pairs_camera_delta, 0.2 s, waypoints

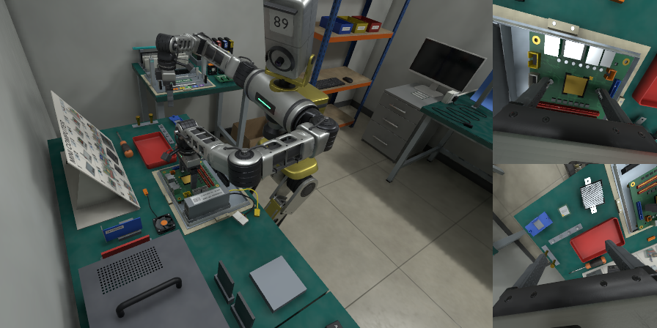R -314 -275 1123, -13 75 64, 29 65 -70, 110. L -219 45 1030, -13 75 64, -53 -60 60, 95. Base. Camera 777, 13 -75 -64

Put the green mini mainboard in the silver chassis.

R: position x=+0 y=+0 z=+0 | L: position x=+0 y=+1 z=+1 grip=-8 | base forward=+0 left=+0 turn_left=+0.0
